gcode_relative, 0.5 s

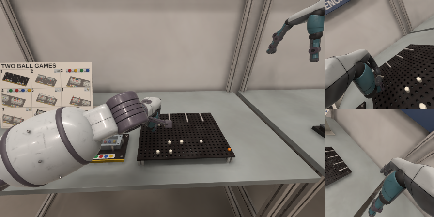R 603 -676 1138, 0 0 -100, 100 0 0, 119, tips 21 -14 152, 30 130 154, 6 130 155. L 722 -202 882, 28 -21 -94, -79 50 -35, 0, tips 24 -44 133, 27 -70 136, 8 -54 85. Base. Head -23 31. Camera 262 -36 1246, 79 -34 -52, -39 -92 0

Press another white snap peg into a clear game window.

T2 G91 G1 X-0.2 Y4.7 Z3.9 A14.6 B-7.5 C-12.4 S0.6
